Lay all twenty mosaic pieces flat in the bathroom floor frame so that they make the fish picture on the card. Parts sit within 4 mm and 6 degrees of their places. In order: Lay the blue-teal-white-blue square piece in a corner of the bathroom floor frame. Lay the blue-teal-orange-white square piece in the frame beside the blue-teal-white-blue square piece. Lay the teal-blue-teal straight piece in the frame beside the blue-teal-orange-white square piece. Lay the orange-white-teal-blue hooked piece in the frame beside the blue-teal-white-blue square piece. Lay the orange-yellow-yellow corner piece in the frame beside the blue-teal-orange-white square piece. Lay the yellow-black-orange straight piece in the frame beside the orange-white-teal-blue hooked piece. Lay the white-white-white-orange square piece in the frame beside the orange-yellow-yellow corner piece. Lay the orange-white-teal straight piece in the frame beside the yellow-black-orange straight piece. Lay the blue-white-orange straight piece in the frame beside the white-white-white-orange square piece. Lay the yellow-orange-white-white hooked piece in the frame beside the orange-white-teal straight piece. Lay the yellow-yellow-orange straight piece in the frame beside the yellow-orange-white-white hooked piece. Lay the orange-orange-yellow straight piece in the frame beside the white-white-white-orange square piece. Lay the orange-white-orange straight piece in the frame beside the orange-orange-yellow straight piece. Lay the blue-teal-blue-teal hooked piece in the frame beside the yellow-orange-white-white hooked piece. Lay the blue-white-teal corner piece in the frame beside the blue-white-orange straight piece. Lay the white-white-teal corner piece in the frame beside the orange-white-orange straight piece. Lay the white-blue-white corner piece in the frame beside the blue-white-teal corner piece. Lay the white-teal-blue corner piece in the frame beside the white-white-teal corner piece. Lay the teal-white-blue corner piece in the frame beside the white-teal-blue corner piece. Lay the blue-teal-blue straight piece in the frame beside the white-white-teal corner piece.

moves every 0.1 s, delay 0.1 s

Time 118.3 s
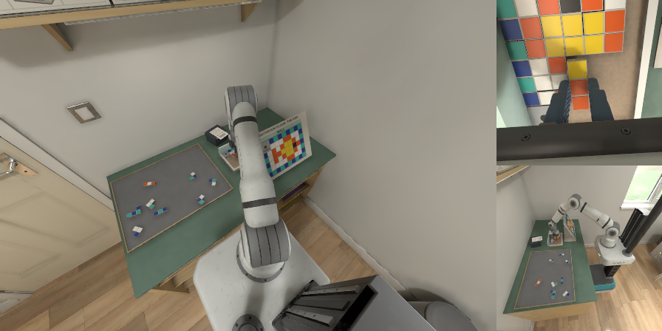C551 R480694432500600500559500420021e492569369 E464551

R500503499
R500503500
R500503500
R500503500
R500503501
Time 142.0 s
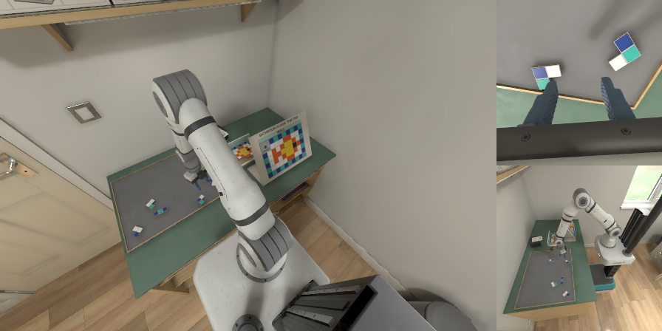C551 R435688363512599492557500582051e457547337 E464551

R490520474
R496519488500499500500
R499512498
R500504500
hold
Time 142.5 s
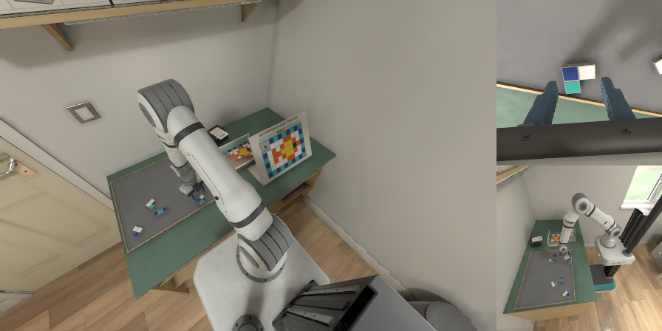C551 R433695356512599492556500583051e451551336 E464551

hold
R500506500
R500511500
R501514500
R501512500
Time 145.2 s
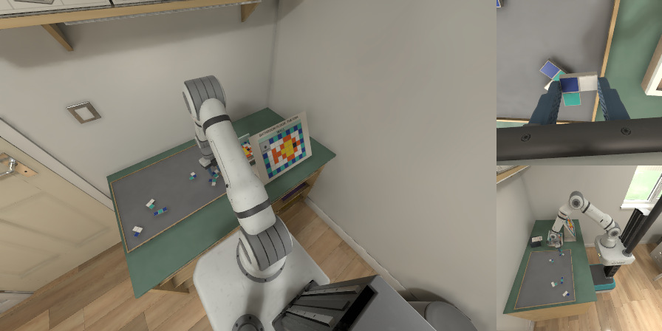C551 R453691398510599490572500569043e472559357 E464551

R528501558500509500500
R525501552500507500500
R520502543501505500500
R513505530501503500500
R508507517501502500500
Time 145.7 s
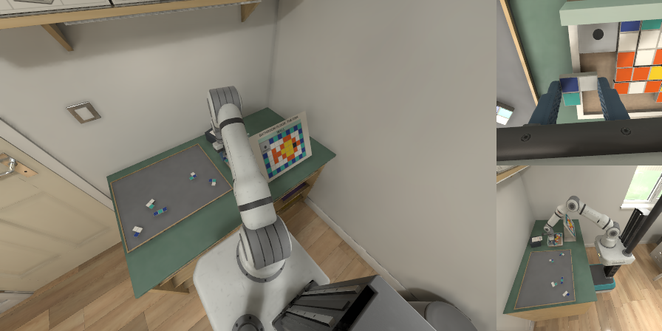C551 R465692424508599488580500560043e481571367 E464551

R503505507
R501501502
hold
R500500500
hold
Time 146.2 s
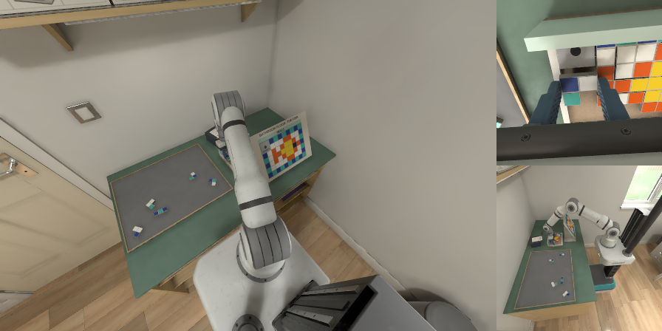C551 R466694428508599489581500559043e482573369 E464551

R500501500
R500502500
R500503500
R500503500
R500504500
R500504500
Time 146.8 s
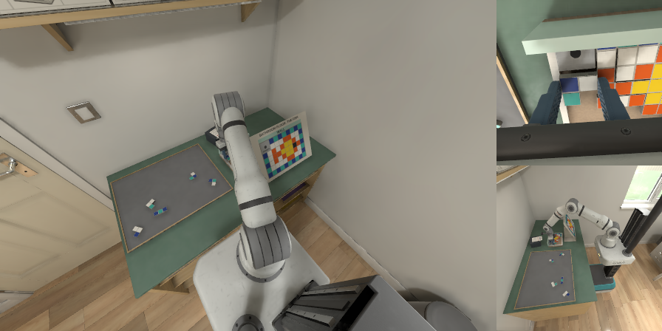C551 R466695428508599489581500559043e481574369 E464551

R500504500
hold
R499501500
hold
hold
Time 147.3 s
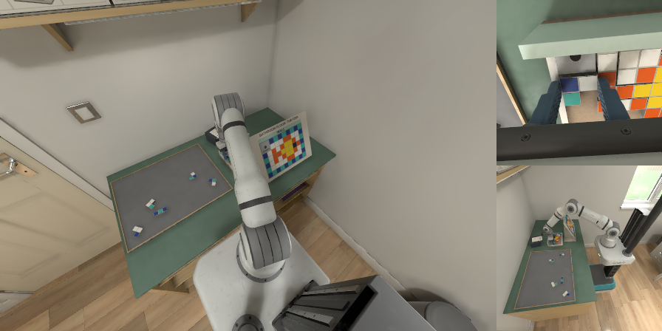C551 R466696428508599489581500559043e481575369 E464551

hold
R500500499500500500510
R500500500500500500504
hold
hold
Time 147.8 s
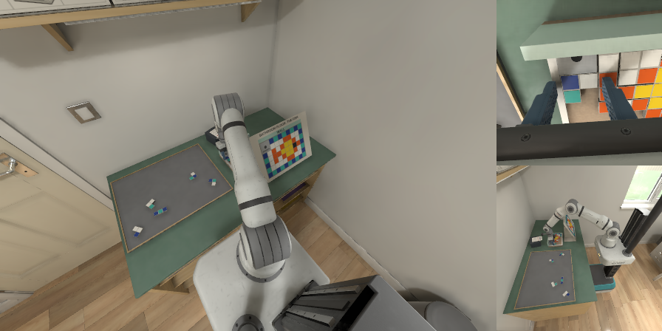C551 R466697428508599489581500559047e481575369 E464551

hold
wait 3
R498488498
R493477494500499500504
R477471482501497500500
R461476469501496500500
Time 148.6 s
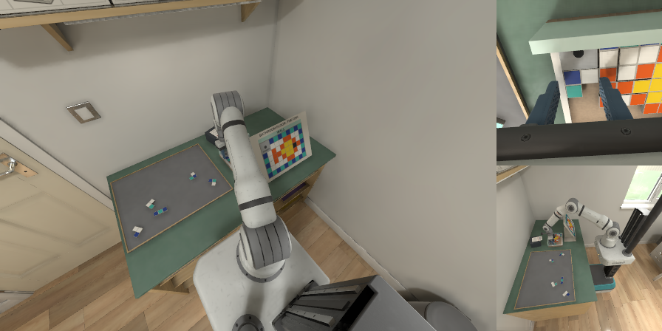C551 R464691426508599489580500560051e479569366 E464551

R449484461501495501500
R446492457501494501500
R444498456501493502500
R443500456501492502500
R443500456501492502500
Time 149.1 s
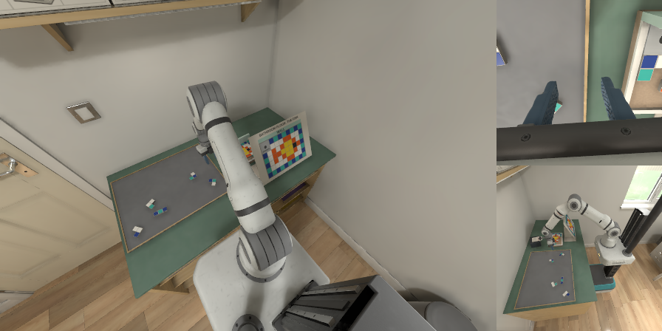C551 R438685406507599492574500568051e464560353 E464551

R444500456502492502500
R444499455502492502500
R443499456501491503500
R443500456501492503500
R444500456501492502500
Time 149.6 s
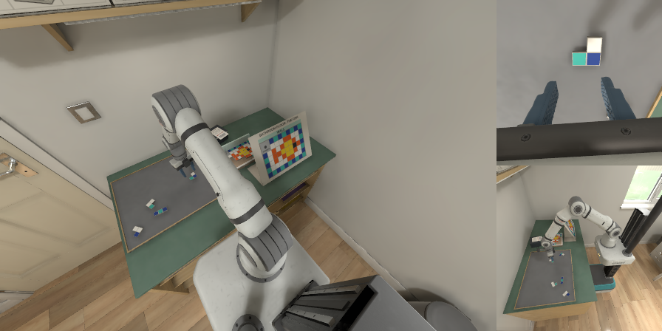C551 R409685384505600496563500578051e448558340 E464551

R444500456501492502500
R443500456501492502500
R443502456501493503500
R445504457501494502500
R452511463500495502500
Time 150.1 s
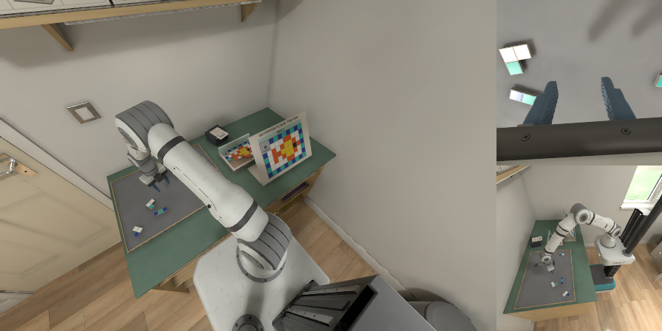C551 R380686361502600499552500586051e433563325 E464551

R462517470500495502500
R477521482
R490520492
R498513498
hold
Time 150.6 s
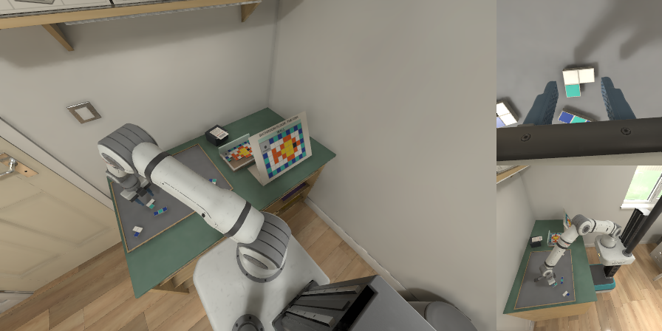C551 R366694350500600500547500588051e425572321 E464551

hold
R500499500500499500500
R500500501
hold
R501501500
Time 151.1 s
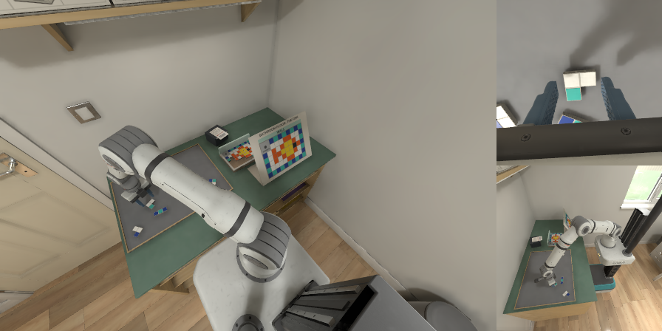C551 R366695350500600500546500589051e425572321 E464551

R501505500
R501511500
R500513500
R500513500
R500509500
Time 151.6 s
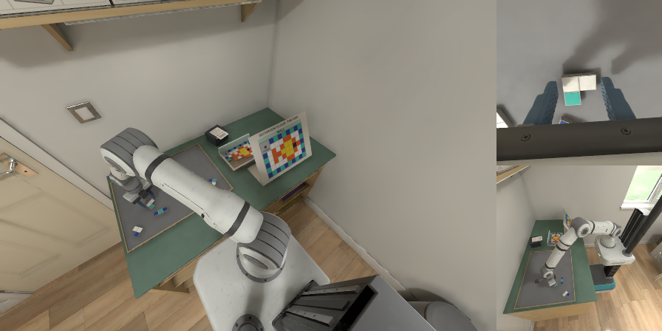C551 R366699350500600499547500589051e424575322 E464551

R500506500
hold
hold
R500500500500500500489
hold
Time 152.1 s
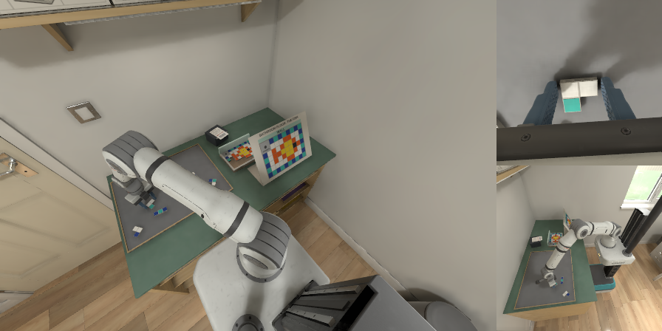C551 R366701350500600500547500589051e424576322 E464551

hold
hold
hold
hold
R503489501
R509478505
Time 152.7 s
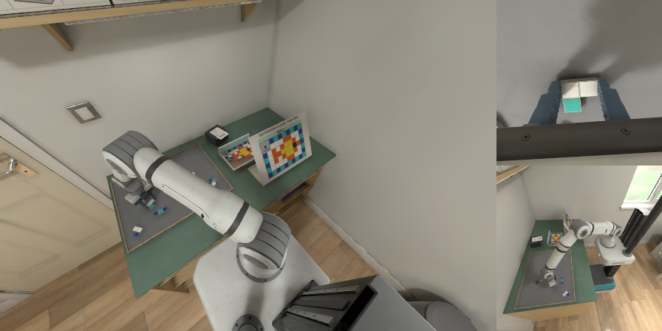C551 R366700350501600499546500589043e424575322 E464551

R525473516500502500500
R543479526500504500500
R555487534500505500500
R559494536500506500500
R561498537500506499500
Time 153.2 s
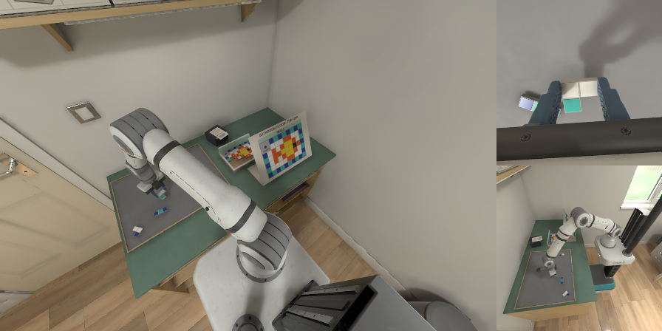C551 R387691363499600500552501585043e436562330 E464551

R561500538500507499500
R560499538500507500500
R561500537500507500500
R560499537501507499500
R561500537501508499500
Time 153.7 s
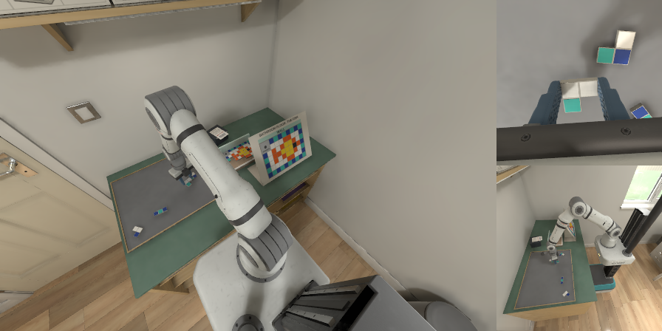C551 R418691383500600499562501578043e453556343 E464551

R560500537500508499500
R561500537500508500500
R560499538500507500500
R560499538500507499500
R560500537500507499500
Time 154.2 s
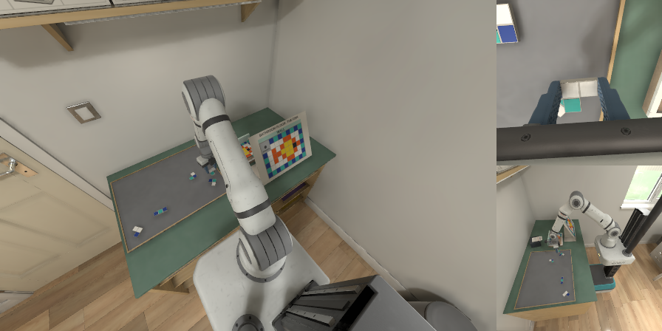C551 R449691402500600499572501569043e472556355 E464551

R560500537501507499500
R560500537501507500500
R559500536500506500500
R553501533500505500500
R545502528501503499500
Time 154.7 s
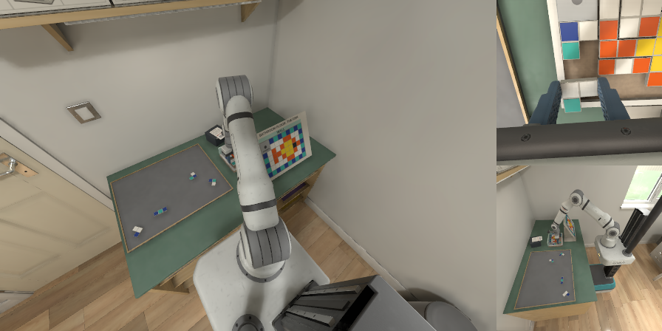C551 R479692420499600499579501561043e491560364 E464551

R531505518501502499500
R519507510
R509505504500501500500
R503502501
hold
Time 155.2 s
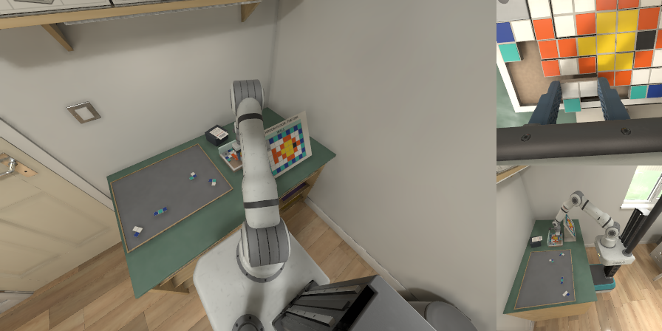C551 R489694425500600500581500559043e496564367 E464551

hold
R500501500
R500502500
R500503500
R500503500
R500503500
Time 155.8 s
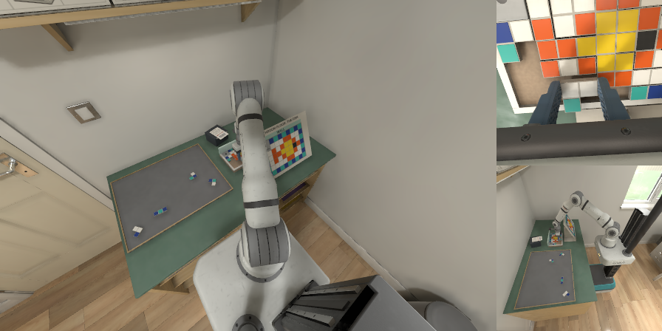C551 R488695425500600500581500559043e496564367 E464551

R500502500
R499501500
R499501501
R499501501
R500502501
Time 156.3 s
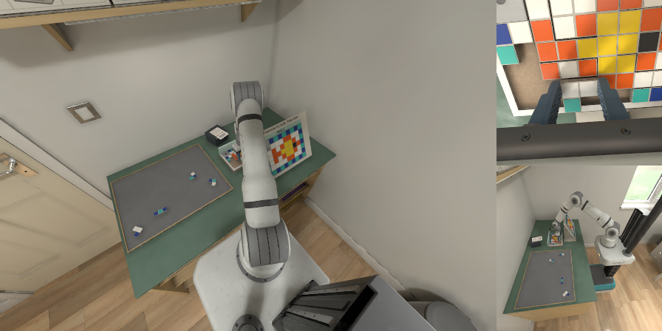C551 R488696426500600500581500559043e496565368 E464551

R500502500
R500502499
R500502499
hold
hold
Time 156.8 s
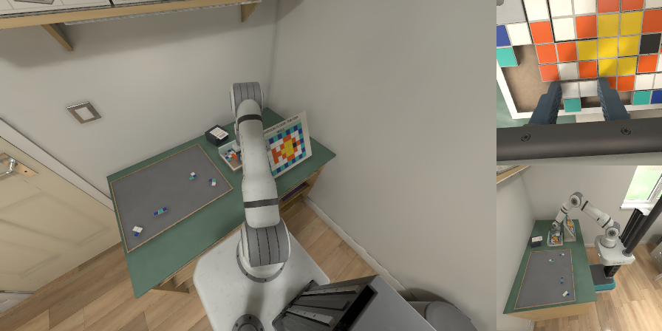C551 R488697425500600500581500559043e496566368 E464551

hold
R500499500500500500510
R500499500500500500504
hold
R500500500
hold
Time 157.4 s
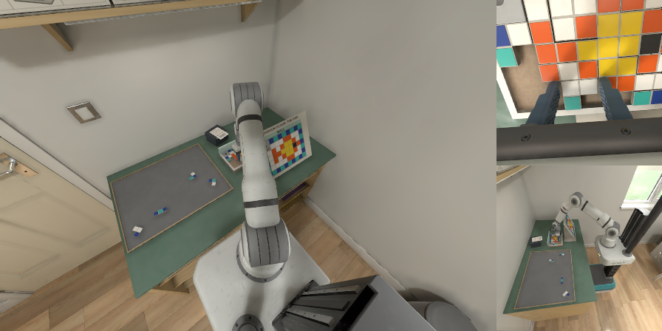C551 R488697426500600500581500559047e496566368 E464551

hold
R500498500
R497488500500501500500
R490477499500502500504
R471473493500504500500
R451476487500505500500
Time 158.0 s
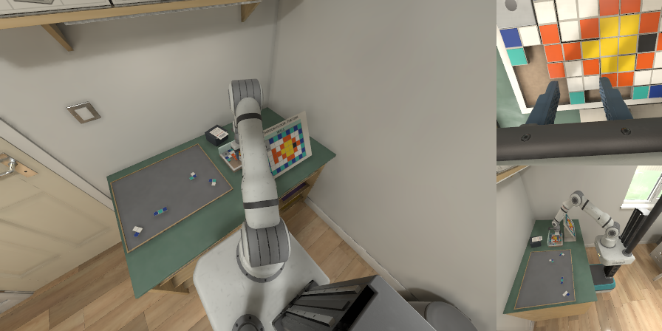C551 R483690425500600500582500557047e493561365 E464551

R436485483500507500500
R431493481500508500500
R430498479500509500500
R431499476500510500500
R434500470500511500500
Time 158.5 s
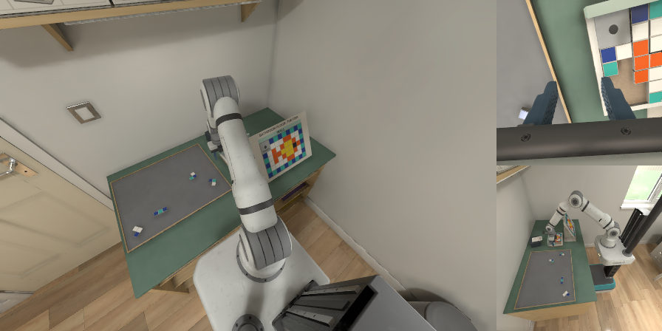C551 R449686415500600500590499544051e474558358 E464551

R438500464500511500500
R443500457500511501500
R447499450500511501500
R452499445499511501500
R455500442499512500500
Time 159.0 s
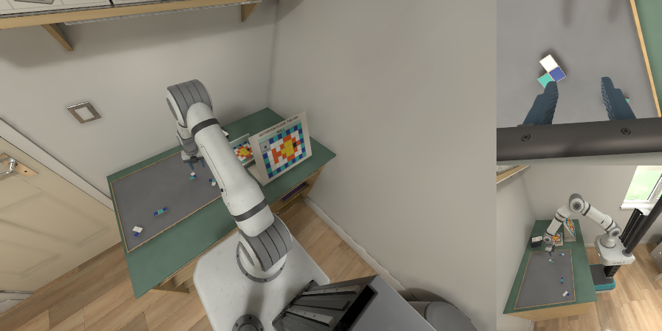C551 R420686392500600500597500525051e457556345 E464551

R458500441500512500500
R458500441500512500500
R458499441500512501500
R458499441499512501500
R458499440500511500500
